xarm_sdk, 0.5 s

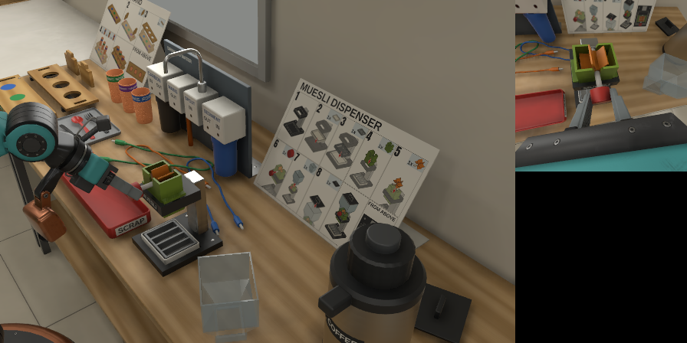R 456 -86 193, 65 -13 -75, 12 -96 26, 32. Base. Camera 245 -946 835, 42 71 -57, 86 -51 0
arm.set_servo_cartesian([456.3, -85.8, 193.3, 160.8, -37.4, 18.8])
arm.set_gripper_position(250)
base.move(0.0, 0.0, 0.0)

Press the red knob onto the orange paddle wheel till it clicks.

arm.set_servo_cartesian([469.2, -83.9, 193.5, 160.9, -37.5, 18.8])
arm.set_gripper_position(175)
base.move(0.0, 0.2, 0.0)
